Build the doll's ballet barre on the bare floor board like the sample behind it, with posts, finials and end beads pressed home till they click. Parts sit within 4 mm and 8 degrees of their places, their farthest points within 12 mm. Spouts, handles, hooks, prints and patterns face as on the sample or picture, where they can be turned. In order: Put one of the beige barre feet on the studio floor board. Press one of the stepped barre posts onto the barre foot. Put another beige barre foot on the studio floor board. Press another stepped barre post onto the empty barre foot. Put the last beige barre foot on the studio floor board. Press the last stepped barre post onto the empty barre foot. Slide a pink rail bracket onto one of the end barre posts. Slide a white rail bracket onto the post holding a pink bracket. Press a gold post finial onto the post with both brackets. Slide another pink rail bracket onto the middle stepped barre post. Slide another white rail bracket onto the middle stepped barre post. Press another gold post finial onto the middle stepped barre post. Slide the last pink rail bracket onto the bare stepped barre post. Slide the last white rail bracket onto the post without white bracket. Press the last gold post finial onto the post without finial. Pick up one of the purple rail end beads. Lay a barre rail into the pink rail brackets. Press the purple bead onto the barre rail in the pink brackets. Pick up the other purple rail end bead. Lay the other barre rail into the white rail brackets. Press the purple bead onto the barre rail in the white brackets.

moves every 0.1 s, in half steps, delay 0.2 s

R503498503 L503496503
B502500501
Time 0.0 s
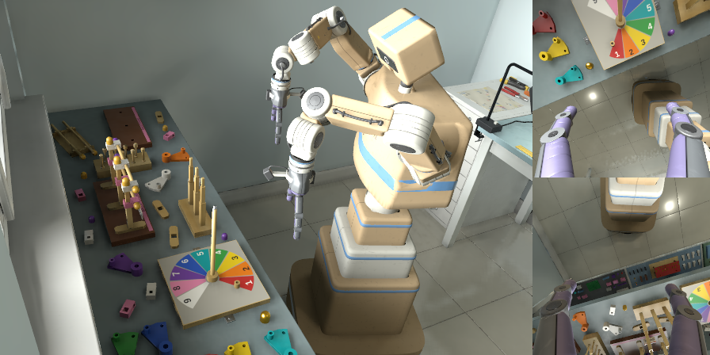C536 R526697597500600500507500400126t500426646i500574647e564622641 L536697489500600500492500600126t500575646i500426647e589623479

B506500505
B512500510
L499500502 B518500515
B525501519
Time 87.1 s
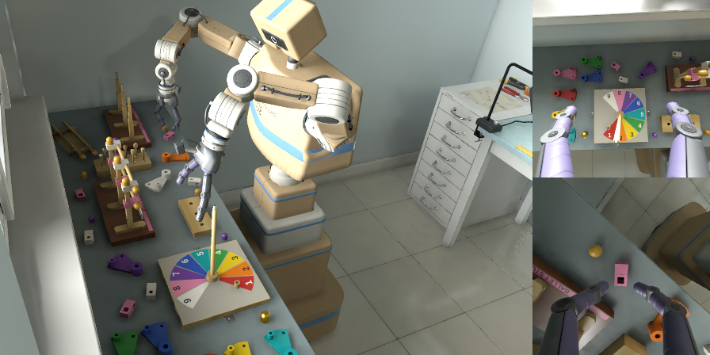C536 R426746673500600500589500455035t500474646i500526647e445657719 L471683483466593484457500590126t500575646i500426647e549622503

R501514498
R500530497
R501538498498500499500
R500538500t500506500i500494500
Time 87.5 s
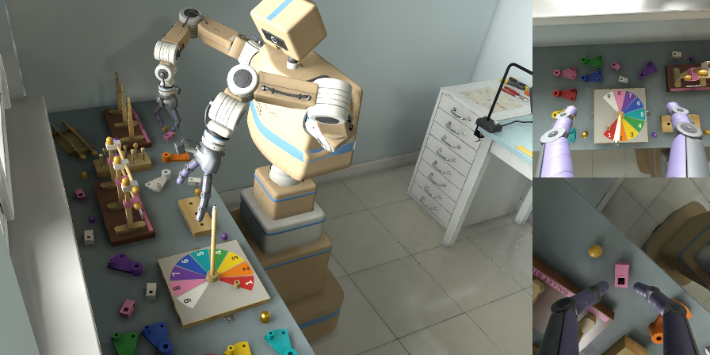C536 R426749673500600500589500455035t500474646i500526647e444659718 L471683483466593484457500590126t500575646i500426647e549622503

R502530501t500504499i500495499
R502520501t500515495i500478492
R503508500t500505500i500495500
Rt500499501i500501501
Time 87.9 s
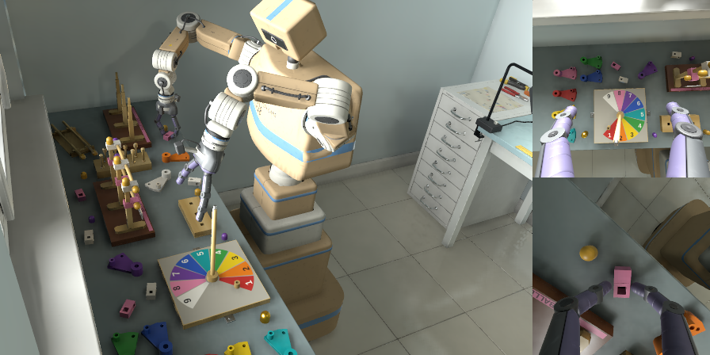C536 R426757673501600500589499455022t500480645i500519645e443662717 L471683483466593484457500590126t500575646i500426647e549622503

Rt500510497i500485495
Rt500523489i500465481
Rt500532481i500455469
R502496501t500531482i500458471
R502484501t500532482i500457471
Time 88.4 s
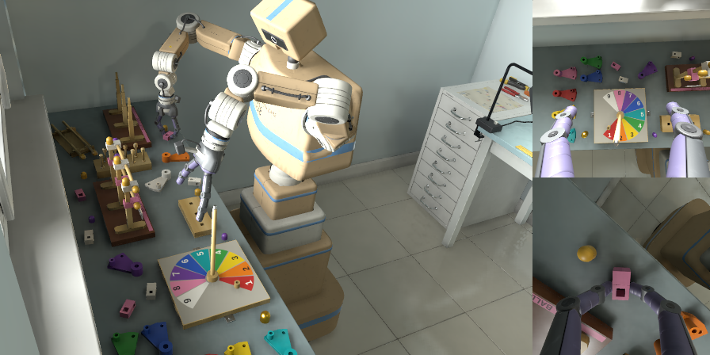C536 R426757673501600500589499455018t500482645i500516645e443662717 L471683483466593484457500590126t500575646i500426647e549622503

R501468498500502500500
R492446494500508500500i500456470
R483426489500514500500
R473412483500520500500e501446477
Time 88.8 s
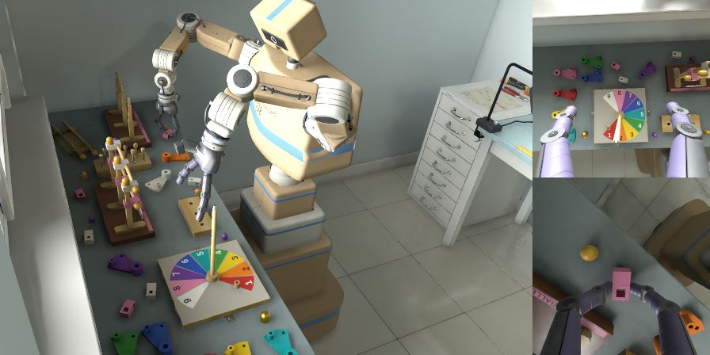C536 R425754673500600499589499455017t500483644i500516645e443661718 L471683483466593484457500590126t500575646i500426647e549622503

R465408479503524500500e499432463
R461404476503528500500e501428454
R459406474500532500500e505430450
R456404475500532500500e507434447
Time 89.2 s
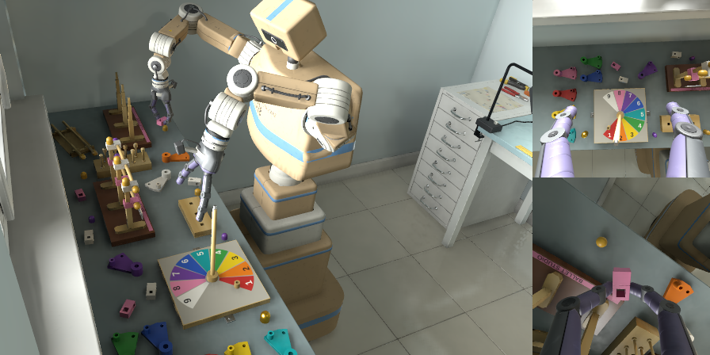C536 R420737669500600500582500443017t500483644i500516645e444651714 L471683483467593484457500590126t500575646i500426647e549622503

R455404476499532502500e510436441
R456408475497532503500e509444438
R455412473499532504500e513448430
R456422475499530504500e511458426
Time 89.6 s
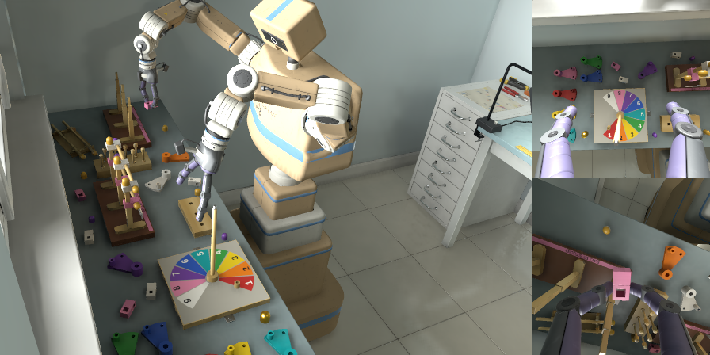C536 R409714663500600499564499423017t500483644i500516645e447633701 L471683483466593484457500590126t500575646i500426647e549622503

R459434477497526503500e507472428
R467460481499520502500
R473492486502514501500
R482516490503508497500
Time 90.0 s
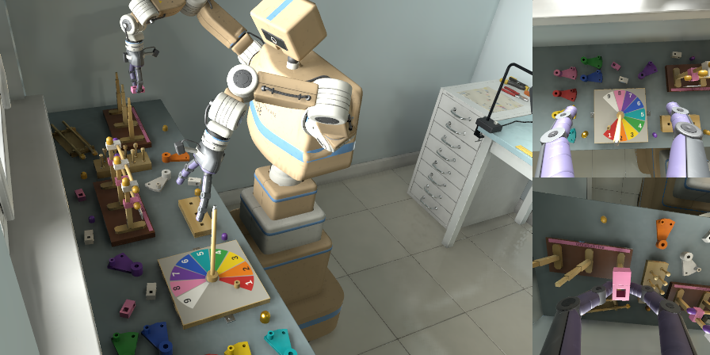C536 R400700658498600498548499412017t500483644i500516645e448627690 L471683483466593484457500590126t500575646i500426647e549622503

R493528497504504495500
R500520500
hold
hold
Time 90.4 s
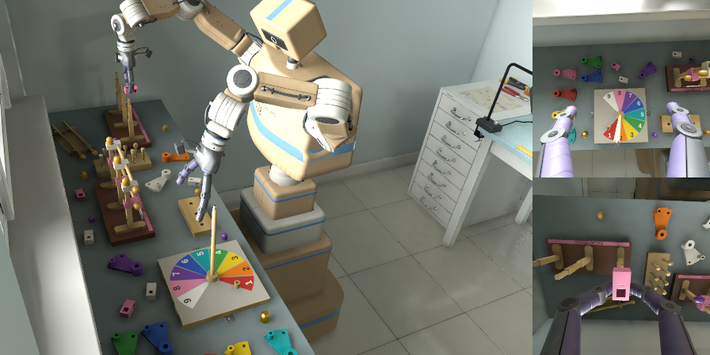C536 R395702656500600500541500409017t500483644i500516645e446630681 L471683483466593484457500590126t500575646i500426647e549622503

hold
hold
hold
R503500503
hold
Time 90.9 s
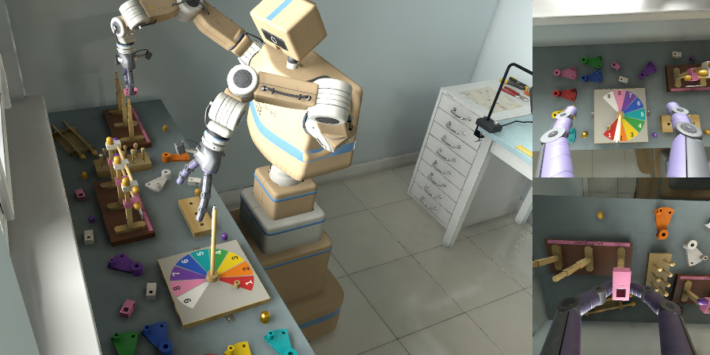C536 R395703656500600500541500409017t500483644i500516645e446630681 L471683483466593484457500590126t500575646i500426647e549622503

hold
hold
R505506504497500497500
R505514507
R503510505496500499500
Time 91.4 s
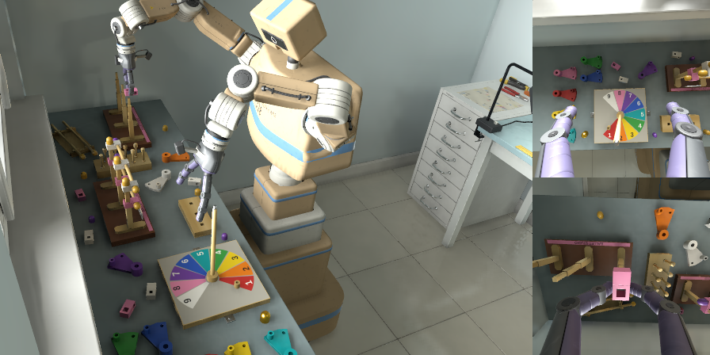C536 R395703656500600500541500409017t500483644i500516645e445630681 L471683483466593484457500590126t500575646i500426647e549622503

hold
hold
hold
R502506501499498502500
